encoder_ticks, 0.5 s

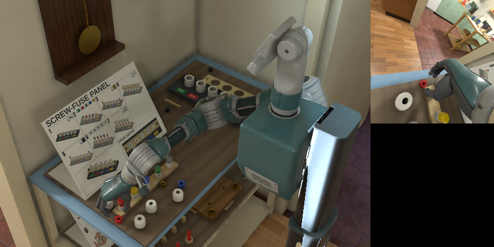R joints 58 -6 -84 88 34 -69 43, 418 300 60, -1 0 -100, 64 77 -1, 38, tips 15 21 124, 24 73 125, 7 73 125, -10 40 66, -21 39 59. Torso joints 680. Base. Camera -354 931 1309, 46 -58 -67, -79 -62 0
2711,1976,1094,3048,2432,1259,2536,38,15,21,124,24,73,125,7,73,125,-10,40,66,-21,39,59,680,0,0,2048

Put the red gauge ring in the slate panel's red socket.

2722,1978,1041,3030,2431,1304,2573,37,15,21,124,24,73,125,7,73,125,-10,40,66,-21,39,59,679,0,0,2048
